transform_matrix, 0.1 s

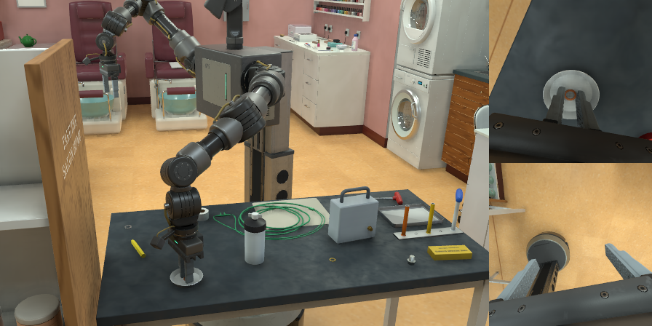R 418 -391 305, 0 0 -100, 0 -100 0, 110. L 561 590 16, 0 0 -100, 1 -100 0, 19. Base. Camera 1001 1551 723, -51 -79 -35, -84 54 0
right matrix: 1.000 0.000 -0.001 0.418 0.000 -1.000 0.000 -0.391 -0.001 0.000 -1.000 0.305; gripper: 0.110
left matrix: 1.000 0.008 0.000 0.561 0.008 -1.000 -0.001 0.590 0.000 0.001 -1.000 0.016; gripper: 0.019
base: 0.000 0.000 0.000

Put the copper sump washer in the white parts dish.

right matrix: 1.000 0.000 0.000 0.418 0.000 -1.000 0.000 -0.391 0.000 0.000 -1.000 0.305
left matrix: 1.000 0.009 0.002 0.561 0.009 -1.000 -0.001 0.590 0.002 0.001 -1.000 0.016; gripper: 0.016
